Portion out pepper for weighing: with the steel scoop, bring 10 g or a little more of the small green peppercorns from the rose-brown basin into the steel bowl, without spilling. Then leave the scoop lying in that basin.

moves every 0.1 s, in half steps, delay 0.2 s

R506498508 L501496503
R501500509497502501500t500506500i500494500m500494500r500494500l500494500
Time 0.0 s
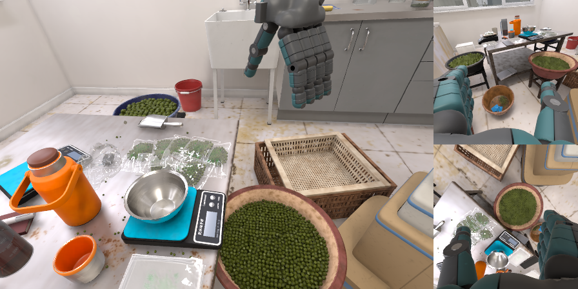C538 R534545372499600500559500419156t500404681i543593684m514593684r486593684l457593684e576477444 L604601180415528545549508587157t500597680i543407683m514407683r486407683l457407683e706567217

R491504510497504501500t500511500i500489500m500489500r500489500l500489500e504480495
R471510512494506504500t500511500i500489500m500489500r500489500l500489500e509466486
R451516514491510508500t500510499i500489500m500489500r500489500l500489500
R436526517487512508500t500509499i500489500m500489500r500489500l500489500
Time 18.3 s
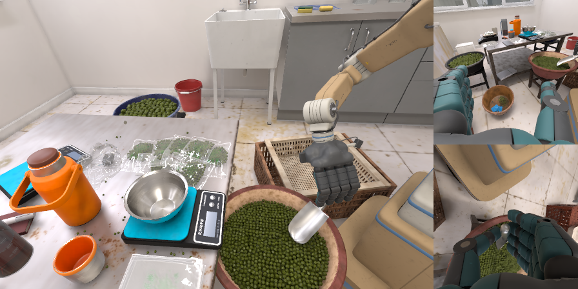C538 R582638360516588455506453412011t500477679i543514683m514514684r486514684l457514683e627570451 L604601180415528545549508587157t500597680i543407683m514407683r486407683l457407683e706567217

hold
hold
hold
hold
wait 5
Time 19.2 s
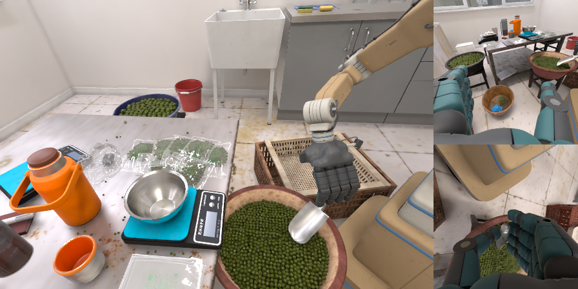C538 R582638360516588455506453412011t500477679i543514683m514514684r486514684l457514683e627570451 L604601180415528545549508587157t500597680i543407683m514407683r486407683l457407683e706567217

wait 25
Rt500522491r500487494
hold
hold
hold
hold
hold
hold
hold
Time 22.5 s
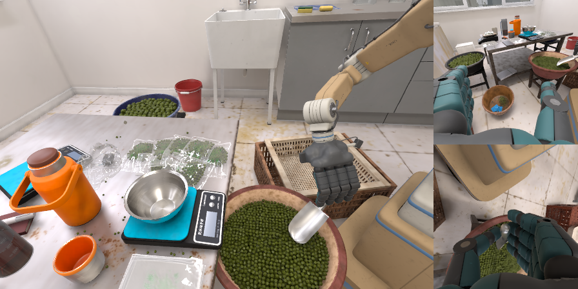C538 R582638360516588455506453412011t500477679i543514683m514514684r486514683l457514683e627570451 L604601180415528545549508587157t500597680i543407683m514407683r486407683l457407683e706567217

hold
hold
hold
hold
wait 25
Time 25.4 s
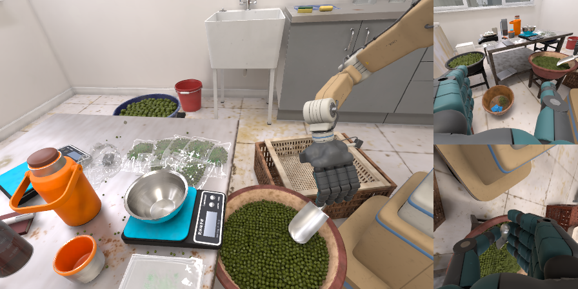C538 R582638360516588455506453412011t500477679i543514683m514514684r486514683l457514683e627570451 L604601180415528545549508587157t500597680i543407683m514407683r486407683l457407683e706567217

hold
hold
hold
hold
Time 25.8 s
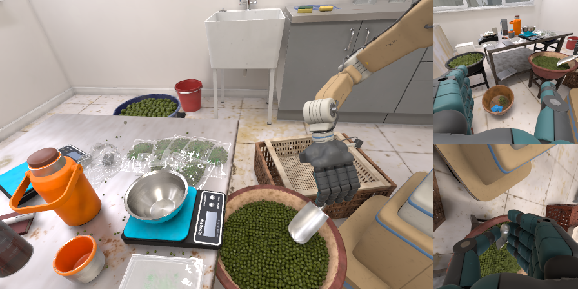C538 R582638360516588455506453412011t500477679i543514683m514514684r486514683l457514683e627570451 L604601180415528545549508587157t500597680i543407683m514407683r486407683l457407683e706567217

hold
hold
hold
hold
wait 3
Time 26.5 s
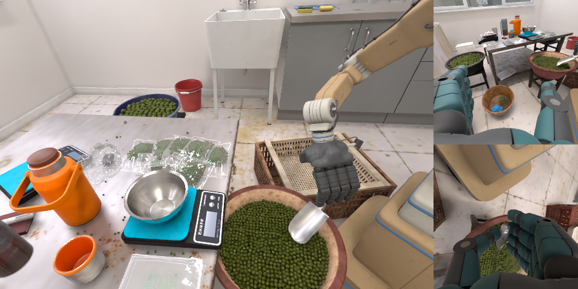C538 R582638360516588455506453412011t500477679i543514683m514514684r486514683l457514683e627570451 L604601180415528545549508587157t500597680i543407683m514407683r486407683l457407683e706567217

hold
hold
hold
hold
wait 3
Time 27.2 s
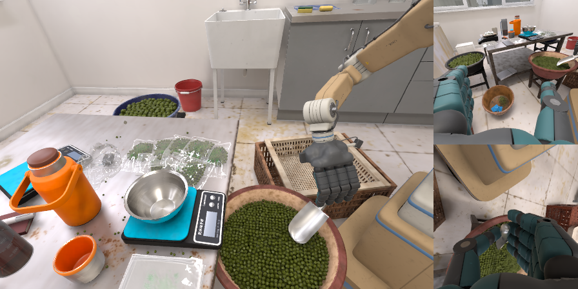C538 R582638360516588455506453412011t500477679i543514683m514514684r486514683l457514683e627570451 L604601180415528545549508587157t500597680i543407683m514407683r486407683l457407683e706567217

hold
hold
hold
hold
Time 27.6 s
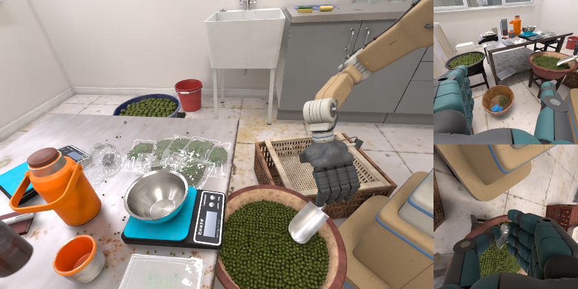C538 R582638360516588455506453412011t500477679i543514683m514514684r486514683l457514683e627570451 L604601180415528545549508587157t500597680i543407683m514407683r486407683l457407683e706567217

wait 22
Rm500487494r500486493
hold
hold
hold
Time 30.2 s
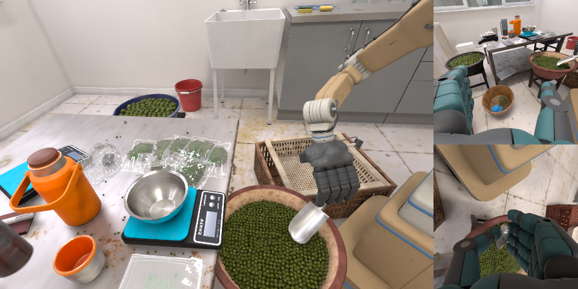C538 R582638360516588455506453412011t500477679i543514683m514514683r486514683l457514683e627570451 L604601180415528545549508587157t500597680i543407683m514407683r486407683l457407683e706567217

hold
hold
hold
hold
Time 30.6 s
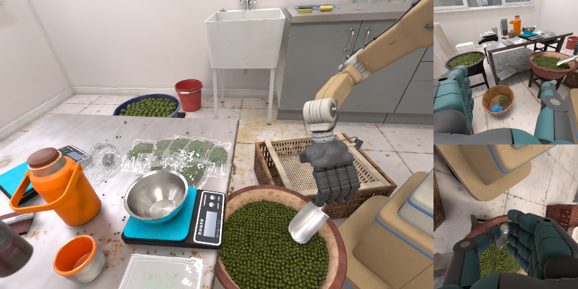C538 R582638360516588455506453412011t500477679i543514683m514514683r486514683l457514683e627570451 L604601180415528545549508587157t500597680i543407683m514407683r486407683l457407683e706567217

hold
hold
hold
hold
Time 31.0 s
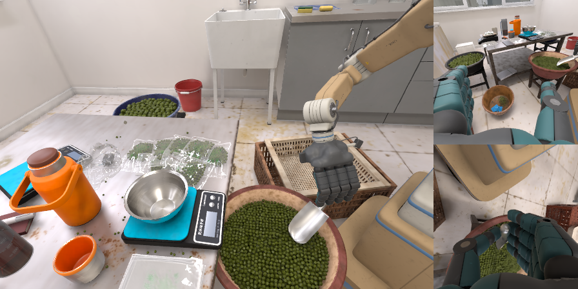C538 R582638360516588455506453412011t500477679i543514683m514514683r486514683l457514683e627570451 L604601180415528545549508587157t500597680i543407683m514407683r486407683l457407683e706567217

hold
R496500499499502502500
R492504493496504505500
R483508486494506506500
R478512482494508506500
R471518478493510508500
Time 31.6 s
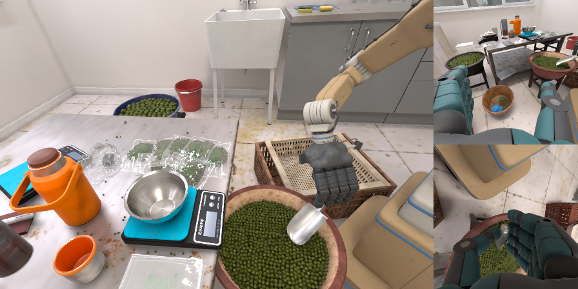C538 R581639359514587453506452412011t500477679i543514683m514514683r486514683l457514683e628571451 L604601180415528545549508587157t500597680i543407683m514407683r486407683l457407683e706567217

R466520476493510508500
R466520476493508508500
R465518478496506507500
R466516483498504506500
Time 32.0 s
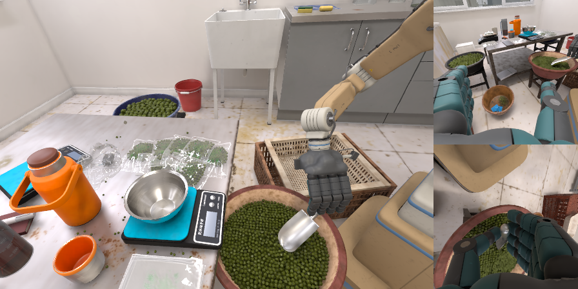C538 R575644354506585448502448415011t500477679i543514683m514514683r486514683l457514683e630576446 L604601180415528545549508587157t500597680i543407683m514407683r486407683l457407683e706567217

R468514483499502504500
R469514486
R470516488499502502500
R470516488
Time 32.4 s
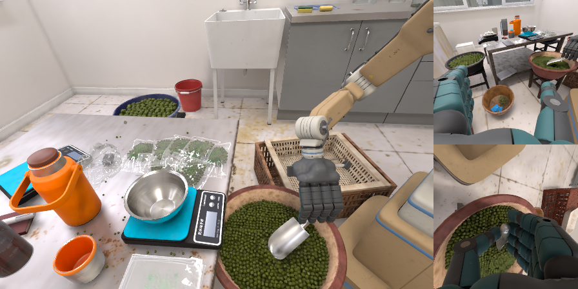C538 R567648349503585447502447415011t500477679i543514683m514514683r486514683l457514683e627582438 L604601180415528545549508587157t500597680i543407683m514407683r486407683l457407683e706567217

R472518489499500502500
R471518486
R471520486499500502500
R472520489
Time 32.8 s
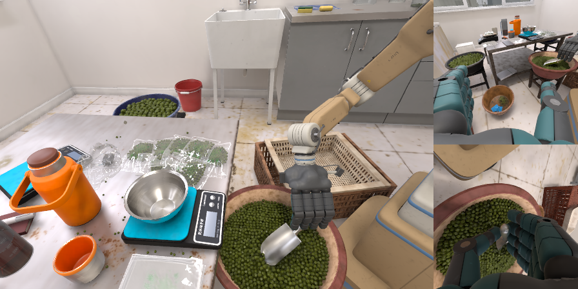C538 R561652347502584447502447416011t500477679i543514683m514514683r486514683l457514683e625585435 L604601180415528545549508587157t500597680i543407683m514407683r486407683l457407683e706567217

R472522489499502504500
R476522490498502506500
R480522491498500508500
R492518498494500511500
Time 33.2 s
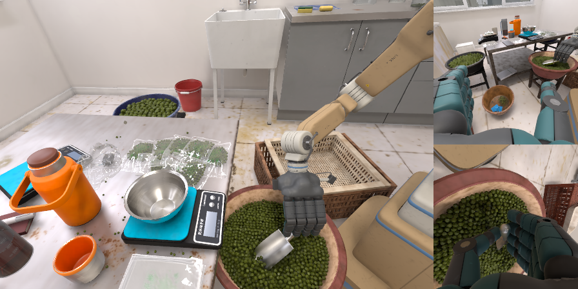C538 R556656344501584446502446416011t500477679i543514683m514514683r486514683l457514683e621587429 L604601180415528545549508587157t500597680i543407683m514407683r486407683l457407683e706567217

R503512503493500515500
R509510505493502517500
R509510505492502518500
R509510505492500518500
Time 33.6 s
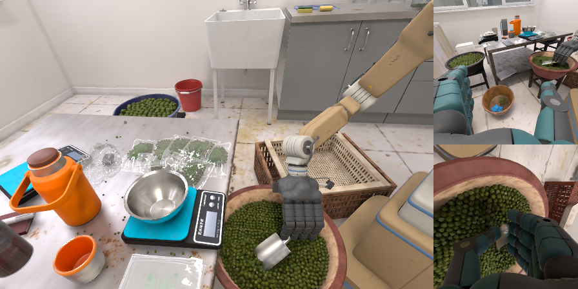C538 R555660343494582443507443418011t500477679i543514683m514514683r486514683l457514683e624588428 L604601180415528545549508587157t500597680i543407683m514407683r486407683l457407683e706567217

R507510504493500517500
R507510504493500517500
R509508505492500518500
R510500503490500518500
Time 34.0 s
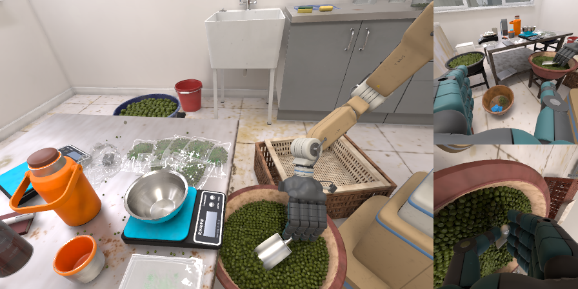C538 R557663344483577438515440422011t500477679i543514683m514514683r486514683l457514683e634588429 L604601180415528545549508587157t500597680i543407683m514407683r486407683l457407683e706567217

R511494506490500518500
R513484506489500520500
R515476507489500522500t500521492m500488495
R518470508488500525500
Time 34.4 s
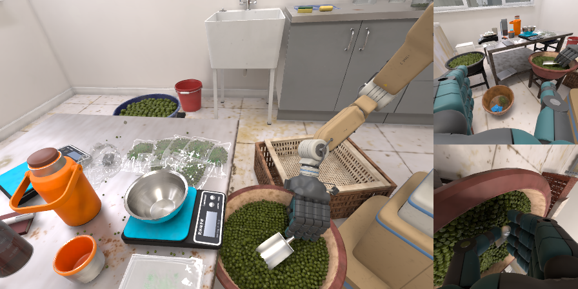C538 R559663345475571434522437425010t500478679i543513683m514514683r486513683l457513683e640587430 L604601180415528545549508587157t500597680i543407683m514407683r486407683l457407683e706567217

R520468511486500531500
R518464510485500533500t500517494i500492497m500491496r500489495l500492497
R516464509486500531500t500516495
R513468506488498525500t500518494i500492497m500491496r500489495l500492497
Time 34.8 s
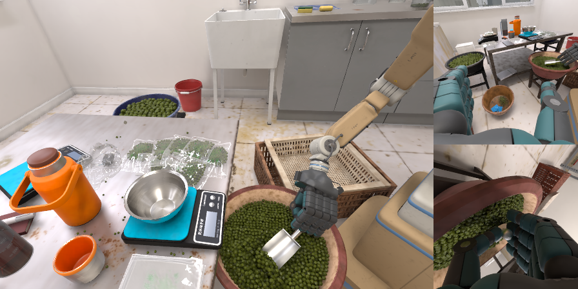C538 R562657347462558428534436431008t500478679i543512683m514512683r486512683l457512683e651584433 L604601180415528545549508587157t500597680i543407683m514407683r486407683l457407683e706567217

R507474504489500522500t500521492i500491496m500490495r500488494l500491496
R503480503490500518500
R503486503494500513500
hold
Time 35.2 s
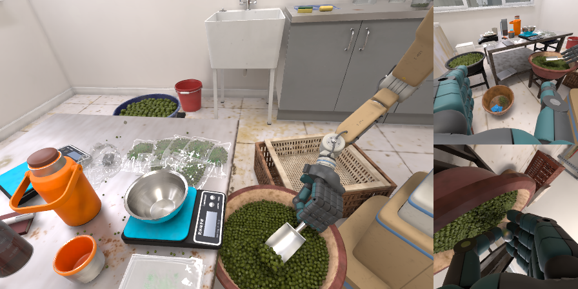C538 R564650348453544423545438436008t500478679i543512683m514512683r486512683l457512683e659582433 L604601180415528545549508587157t500597680i543407683m514407683r486407683l457407683e706567217

hold
hold
hold
hold
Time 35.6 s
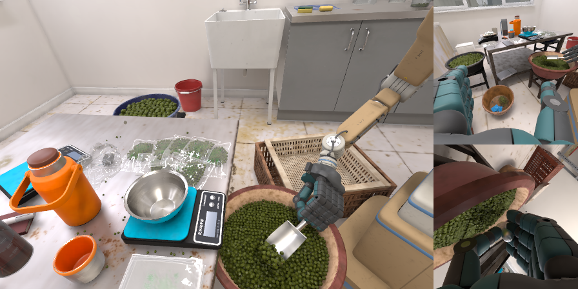C538 R564649348452541423548438437008t500478679i543512682m514512683r486512683l457512682e660581433 L604601180415528545549508587157t500597680i543407683m514407683r486407683l457407683e706567217

hold
hold
R500494500497500501500
R500490500495500503500
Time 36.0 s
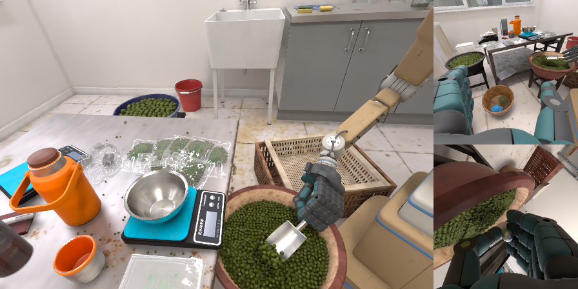C538 R564649348452541423548438437008t500478679i543512682m514512683r486512682l457512682e660581433 L604601180415528545549508587157t500597680i543407683m514407683r486407683l457407683e706567217

R502484501494502504500
R502480501494502506500
R501472498491502508500
R501468498489504509500
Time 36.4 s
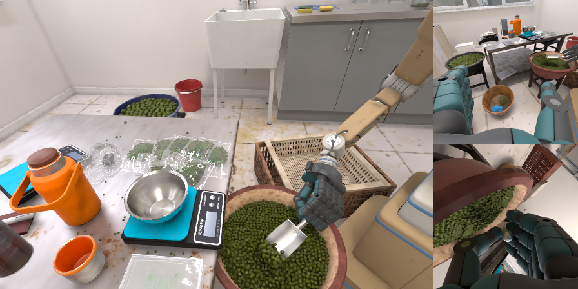C538 R565647348451538422548437439008t500478679i543512682m514512683r486512682l457512682e661581433 L604601180415528545549508587157t500597680i543407683m514407683r486407683l457407683e706567217

R501462498488504511500
R501458498489506513500
R501456498489506515500
R499456497488506517500
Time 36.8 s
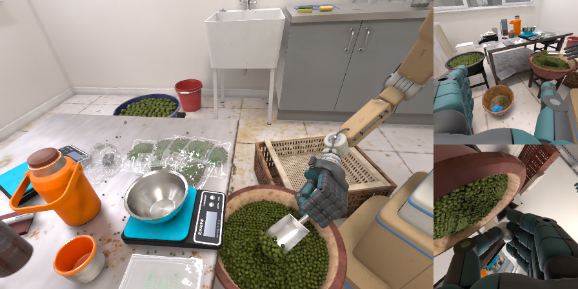C538 R564640347447529421551436442008t500478679i543512682m514512683r486512682l457512682e663580433 L604601180415528545549508587157t500597680i543407683m514407683r486407683l457407683e706567217

R499456497488504517500
R499458497488504517500
R497458497488506517500
R495458496488506517500
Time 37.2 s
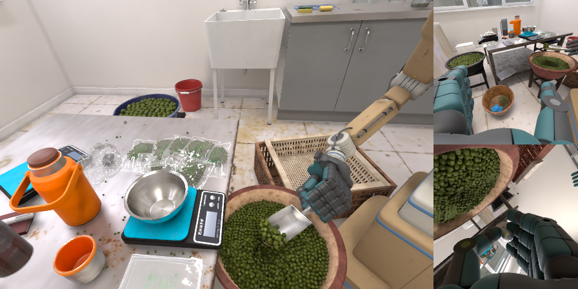C538 R564631346441516421556438445008t500478679i543512682m514512683r486512682l457512682e667579432 L604601180415528545549508587157t500597680i543407683m514407683r486407683l457407683e706567217

R493456496490506518500
R490458497491506516500
R489458496491506516500
R485460495491508516500
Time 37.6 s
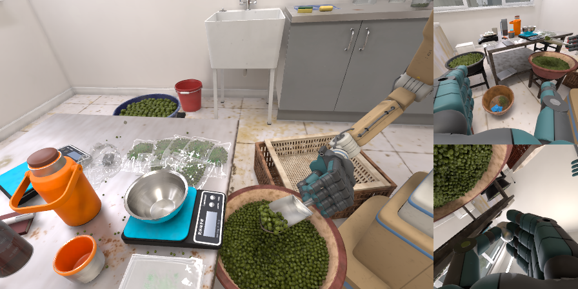C538 R563622345436504423561441447008t500478679i543512682m514512682r486512682l457512682e669580430 L604601180415528545549508587157t500597680i543407683m514407683r486407683l457407683e706567217

R485464495491508514500
R489470496492506510500
R494478500496504507500
R496484501496502505500
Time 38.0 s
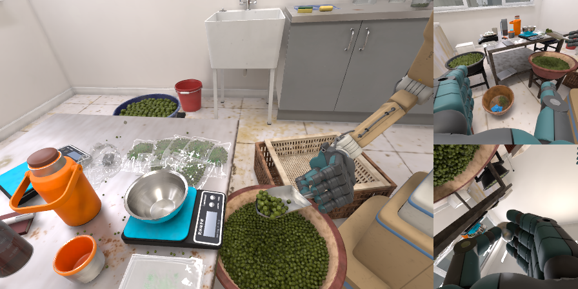C538 R560614344433493426564444447008t500478679i543512682m514512682r486512682l457512682e670581427 L604601180415528545549508587157t500597680i543407683m514407683r486407683l457407683e706567217

hold
R499496502
hold
hold
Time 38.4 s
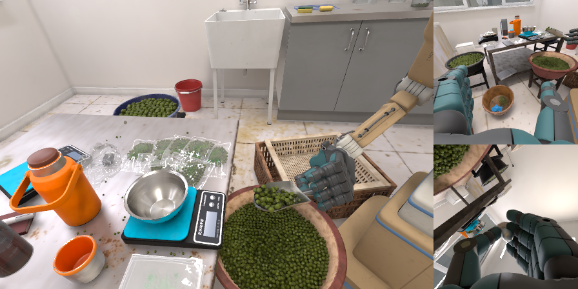C538 R559612344432490427565444448008t500478679i543512682m514512682r486512682l457512682e669582426 L604601180415528545549508587157t500597680i543407683m514407683r486407683l457407683e706567217

hold
hold
hold
hold
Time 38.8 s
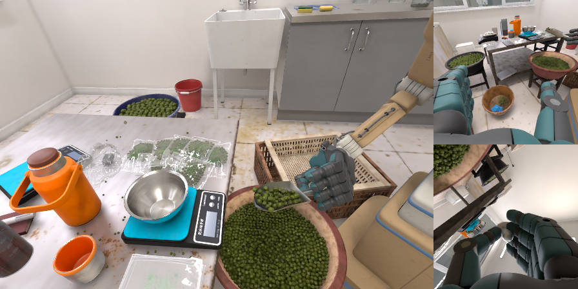C538 R559612344432490427565444448008t500478679i543512682m514512682r486512682l457512682e670582426 L604601180415528545549508587157t500597680i543407683m514407683r486407683l457407683e706567217

hold
hold
R494494504499498502500
R485492508
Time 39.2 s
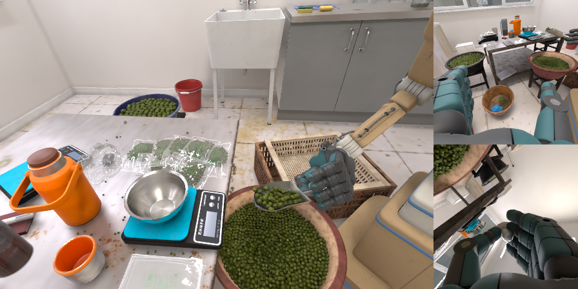C538 R559612344432490427565444448008t500478679i543512682m514512682r486512682l457512682e669582426 L604601180415528545549508587157t500597680i543407683m514407683r486407683l457407683e706567217

R475488513500494500500
R466484514500492500500
R456478519500490500500
R446474523500490500500t500521491m500491496r500489495
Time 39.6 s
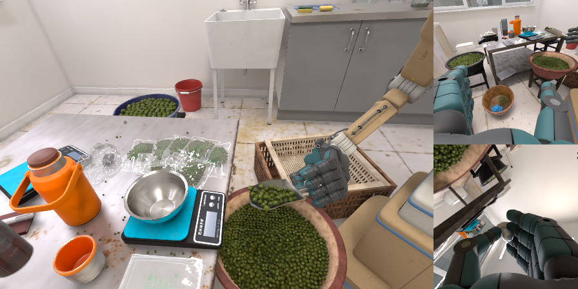C538 R555610345435490425567445450008t500478679i543512682m514512682r486512682l457512682e665581430 L604601180415528545549508587157t500597680i543407683m514407683r486407683l457407683e706567217

R436468528502488501500
R429464530503488499500
R425462530503488499500
R424460532503488499500
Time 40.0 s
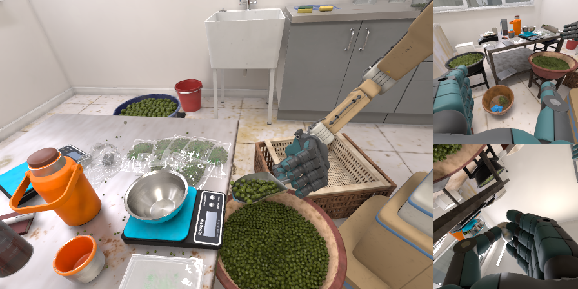C538 R542605350442492419571445456008t500478679i543512682m514512683r486512683l457512682e647577443 L604601180415528545549508587157t500597680i543407683m514407683r486407683l457407683e706567217

R426460533503488497500
R427458531503488497500
R427456531504490495500
R428456533504492493500
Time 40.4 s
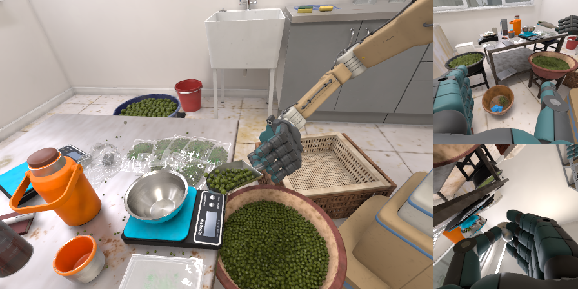C538 R526597356452496413574444462008t500478679i543512682m514512683r486512683l457512682e624566455 L604601180415528545549508587157t500597680i543407683m514407683r486407683l457407683e706567217

R430456534506492494500
R431456532507490492500
R433458531508492488500
R436460530511492487500
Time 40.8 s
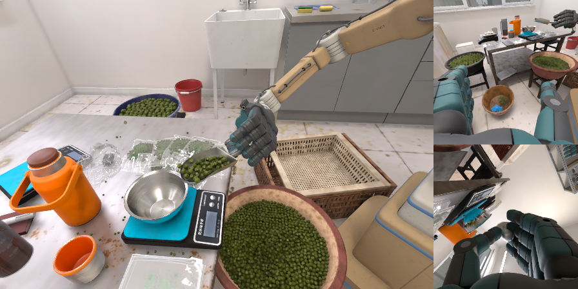C538 R510588363459503409574442465008t500478679i543512682m514512683r486512683l457512682e605552459 L604601180415528545549508587157t500597680i543407683m514407683r486407683l457407683e706567217

R443464526511494487500
R451466520513494485500
R462468515514496482500
R467468510514496482500
